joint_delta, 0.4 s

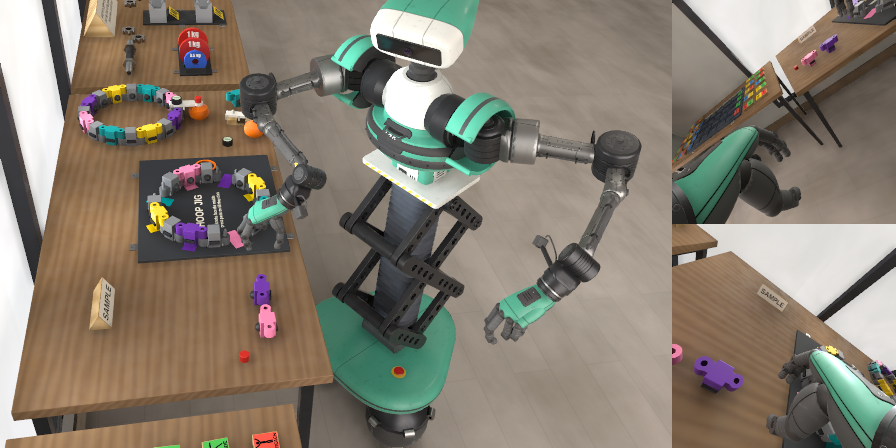R joints 91 20 -95 98 51 -102 117, 507 -37 101, -1 0 -100, 76 -65 -1, 52, tips 14 13 124, 24 80 125, 6 80 125, -10 40 66, -21 39 59. L joints 82 123 -89 108 125 -50 -54, 308 538 137, 1 -2 -100, -91 41 -2, 44, tips 16 -17 124, 24 -76 125, 7 -77 125, -10 -40 66, -21 -39 60. Torso joints 249. Base. Camera 1311 977 1187, -57 -55 -62, -73 67 8

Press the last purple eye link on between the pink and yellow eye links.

R489380492326481568432501t500500500i499500500m500500500l500500500 L500501501502500499501499t500500500i501500500r500500500l500500500 T499 B500500500
